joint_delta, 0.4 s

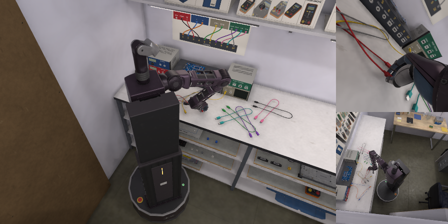R joints -16 82 -62 122 -11 -76 140, 172 -419 833, -7 -14 -99, 60 -80 8, 7, tips 12 30 104, 18 49 105, 3 49 105, -11 45 102, -23 46 92. Torso joints 777. Base. Camera -822 146 2125, 62 -19 -76, -33 -94 -3

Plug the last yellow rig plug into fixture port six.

R471452532453484511484493t501515494i499490496m501494497r500500500l500500500 T503 B500500500
